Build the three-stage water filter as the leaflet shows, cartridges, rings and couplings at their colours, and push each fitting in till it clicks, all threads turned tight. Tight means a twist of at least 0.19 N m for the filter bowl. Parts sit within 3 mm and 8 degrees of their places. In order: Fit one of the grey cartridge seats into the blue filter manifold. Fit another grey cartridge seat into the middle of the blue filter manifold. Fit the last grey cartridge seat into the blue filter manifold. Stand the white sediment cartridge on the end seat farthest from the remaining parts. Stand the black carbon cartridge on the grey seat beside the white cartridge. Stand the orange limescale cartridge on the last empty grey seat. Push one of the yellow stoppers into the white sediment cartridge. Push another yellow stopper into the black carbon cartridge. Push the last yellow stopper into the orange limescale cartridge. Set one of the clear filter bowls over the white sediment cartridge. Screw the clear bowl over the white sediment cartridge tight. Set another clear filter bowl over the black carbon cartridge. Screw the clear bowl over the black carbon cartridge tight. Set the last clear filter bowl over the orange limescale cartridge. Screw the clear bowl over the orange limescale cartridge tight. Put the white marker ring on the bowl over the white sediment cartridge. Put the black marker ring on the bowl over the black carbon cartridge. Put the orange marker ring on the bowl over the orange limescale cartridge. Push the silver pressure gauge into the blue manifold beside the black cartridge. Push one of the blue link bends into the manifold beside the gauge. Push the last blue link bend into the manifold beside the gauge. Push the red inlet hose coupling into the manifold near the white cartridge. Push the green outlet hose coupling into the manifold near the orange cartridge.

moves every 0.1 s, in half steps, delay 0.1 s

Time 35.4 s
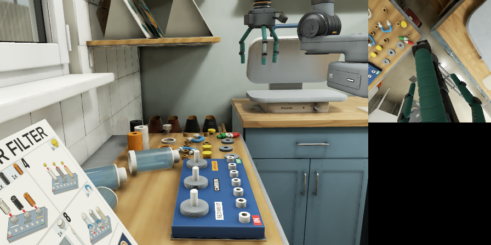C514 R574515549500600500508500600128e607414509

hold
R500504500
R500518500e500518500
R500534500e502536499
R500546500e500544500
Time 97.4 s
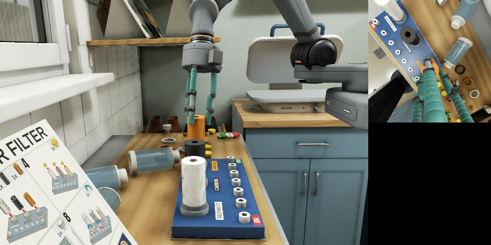C514 R507546450490596475401487491049e564445481

R500502500
R500506500
R500510500502500499500
R500512500
R499510498
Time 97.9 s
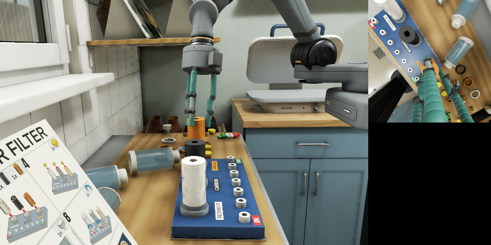C514 R507548450490597476401488491049e563446480

R500508500
R500508500
R500508500
R500508500
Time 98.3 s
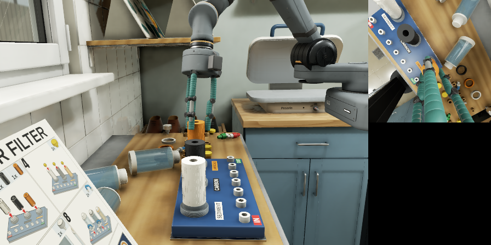C514 R507550450490597476401488491049e562446480

R500510500
R501510502
R501508502
R500508500
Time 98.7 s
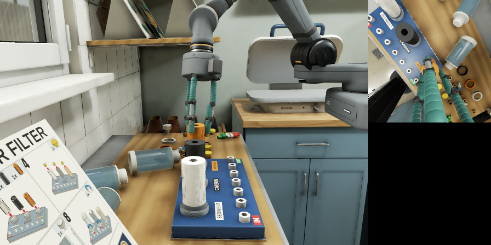C514 R507552450490597476401488491049e561447480

R500508500
R500510500
R500510500
R500508500
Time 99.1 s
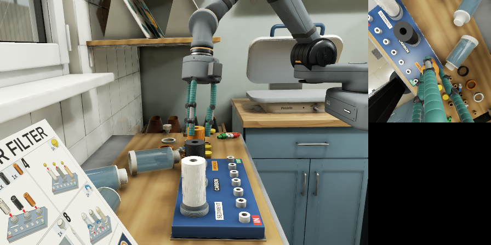C514 R507554450490597476401488491049e560448480

R500500500
hold
hold
hold
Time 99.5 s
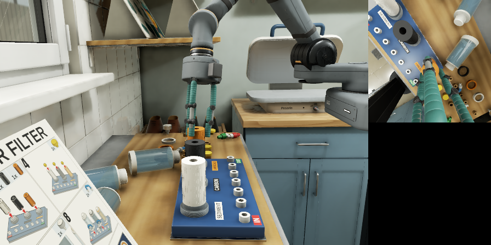C514 R507554450490597476401488491049e560448480

hold
hold
R500500500500500500521
hold
hold
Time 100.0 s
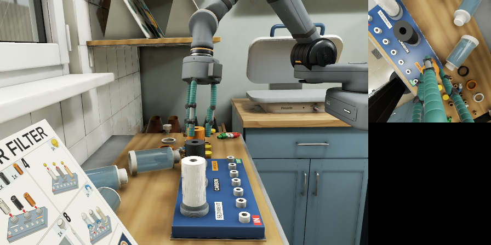C514 R507554450490597476401488491056e560448480

hold
hold
hold
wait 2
R503474510501502502500
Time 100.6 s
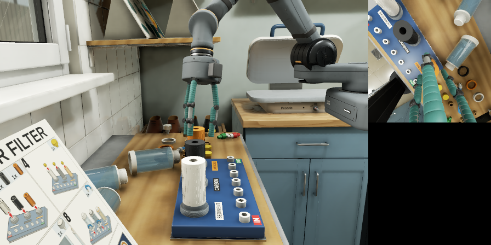C514 R507554450490597476401488491070e560448480

R507450524502506503500
R515456556505518513500
R523482584510532520484
R525516592512538509500
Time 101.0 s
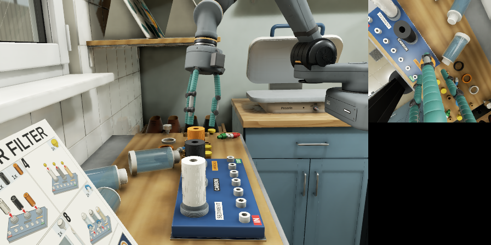C514 R509547459481596481402481501070e572441485

R526548590515536493500
R522578580517534474500
R521590569515530463500
R516580551511522468500
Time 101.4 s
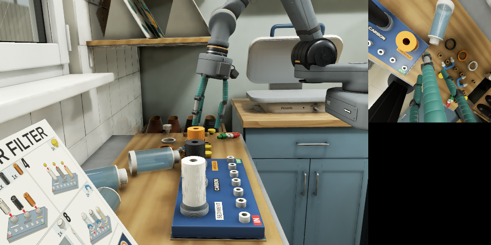C514 R514558477487599495404489524068e563445486

R512562532507514480500
R509540515504506491500
R505524504503502498500
R500514500
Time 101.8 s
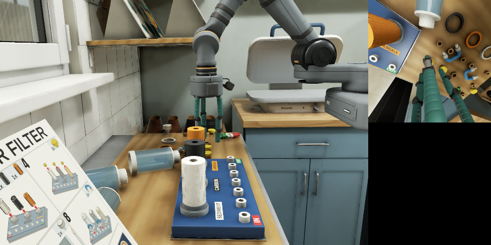C514 R517570483501600499405501533054e554451486

hold
R500502500
R500502500
hold
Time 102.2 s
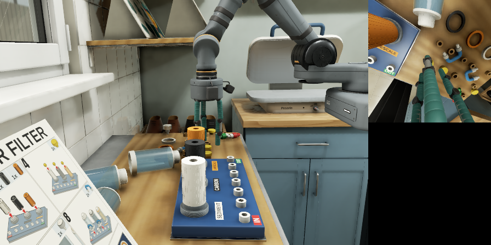C514 R517571483500600500406500533054e553452486

hold
hold
R500520500
R502538499
